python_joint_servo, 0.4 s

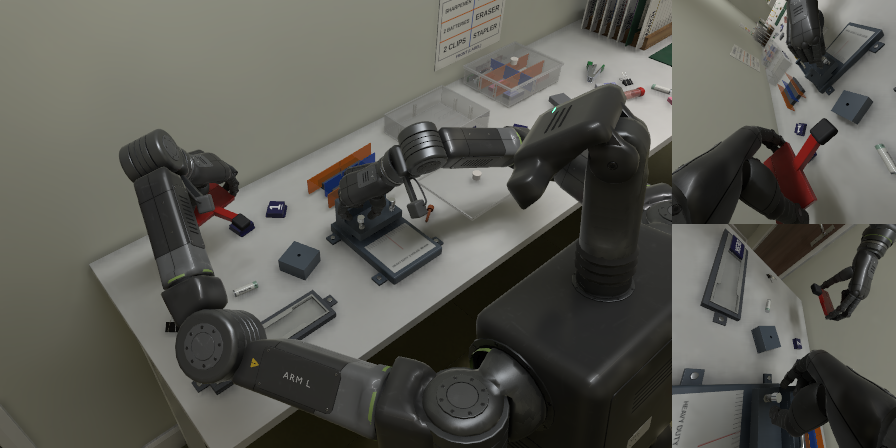R joints 87 25 -67 108 53 -81 14, 541 -15 85, 28 -20 -94, 57 82 0, 15, tips 16 25 124, 15 68 125, 7 43 71, -10 40 65, -22 40 58. L joints 93 30 -46 57 85 -85 -65, 689 222 156, 32 5 -95, -17 98 0, 86, tips 15 7 124, 24 -95 126, 6 -94 125, -10 -43 56, -22 -41 51. Torso joints 169. Base. Camera -125 517 869, 59 -42 -69, -61 -79 -5
right.servo_j([1.520, 0.445, -1.169, 1.881, 0.933, -1.407, 0.243])
right.gripper.move(0.015)
right.move_thumb(0.016, 0.025, 0.124)
right.move_index(0.015, 0.068, 0.125)
right.move_middle(0.007, 0.043, 0.071)
right.move_ring(-0.010, 0.040, 0.065)
right.move_little(-0.022, 0.040, 0.058)
left.servo_j([1.620, 0.524, -0.798, 0.989, 1.477, -1.485, -1.133])
left.gripper.move(0.086)
left.move_thumb(0.015, 0.007, 0.124)
left.move_index(0.024, -0.095, 0.126)
left.move_middle(0.006, -0.094, 0.125)
left.move_ring(-0.010, -0.043, 0.056)
left.move_little(-0.022, -0.041, 0.051)
torso.move(0.169)
base.move(0.000, 0.000, 0.000)

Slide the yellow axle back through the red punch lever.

right.servo_j([1.517, 0.559, -1.072, 1.956, 0.921, -1.419, 0.428])
right.move_index(0.015, 0.067, 0.125)
right.move_middle(0.006, 0.043, 0.074)
right.move_ring(-0.010, 0.040, 0.066)
right.move_little(-0.021, 0.040, 0.059)
left.servo_j([1.623, 0.523, -0.798, 0.989, 1.476, -1.487, -1.132])
left.gripper.move(0.071)
left.move_thumb(0.018, -0.039, 0.123)
left.move_index(0.023, -0.068, 0.125)
left.move_middle(0.006, -0.071, 0.122)
left.move_ring(-0.011, -0.042, 0.056)
left.move_little(-0.021, -0.041, 0.052)
